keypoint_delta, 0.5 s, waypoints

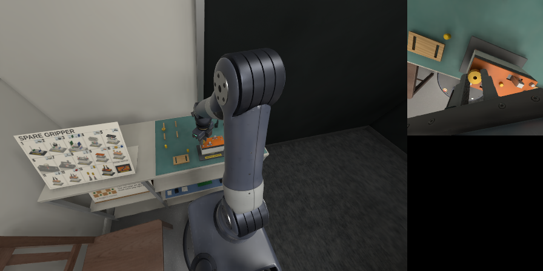R 3 601 434, 0 100 0, 63 0 78, 22. Base. Head -13 52. Camera 732, 1 79 62, 100 -1 0

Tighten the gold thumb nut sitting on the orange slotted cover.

R499500500508500540494500463 B500500500
